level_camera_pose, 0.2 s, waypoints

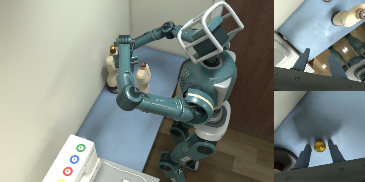R -60 1536 1422, 0 100 0, 77 0 63, 43. L -50 1121 1020, 1 100 0, 96 -1 29, 49. Base. Camera 1567, 0 78 63, 100 0 0
R485884605500600500577500563043 L487780505501600500596499529049 B500500500

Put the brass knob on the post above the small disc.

hold
